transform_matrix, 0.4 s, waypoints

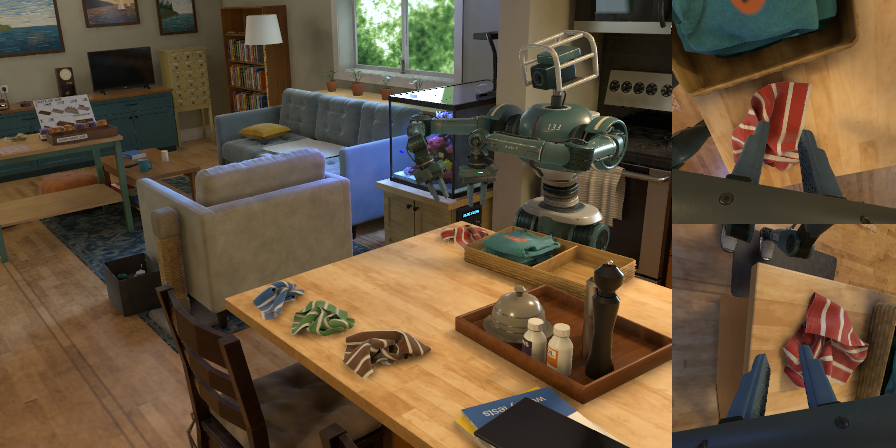R 431 -178 118, -16 41 -90, -32 84 44, 30. L 493 40 160, 1 -1 -100, 88 -47 1, 30. Base. Camera 2107 1427 843, -56 -76 -33, -79 61 -5
right matrix: -0.932 -0.324 -0.159 0.431 -0.361 0.836 0.412 -0.178 -0.001 0.442 -0.897 0.118; gripper: 0.030
left matrix: 0.475 0.880 0.007 0.493 0.880 -0.475 -0.011 0.040 -0.006 0.011 -1.000 0.160; gripper: 0.030
base: 0.000 0.000 0.000

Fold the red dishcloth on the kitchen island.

right matrix: -0.918 -0.333 -0.216 0.435 -0.397 0.769 0.501 -0.160 0.000 0.545 -0.838 0.102
left matrix: 0.825 0.566 0.005 0.509 0.566 -0.824 -0.010 0.046 -0.001 0.011 -1.000 0.134
